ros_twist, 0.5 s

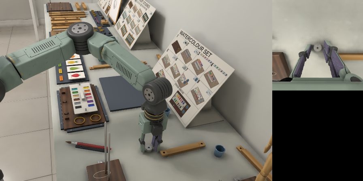R 731 -187 23, 0 0 -100, 100 0 0, 39. Base. Camera 460 -692 667, 30 76 -58, 94 -32 7

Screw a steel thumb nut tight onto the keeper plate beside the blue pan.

twist: {linear: {x: 0.000, y: -0.001, z: -0.003}, angular: {x: 0.00, y: 0.00, z: 0.00}}
gripper: {position: 0.018}
cmd_vel: {linear: {x: 0.000, y: 0.000}, angular: {z: 0.000}}
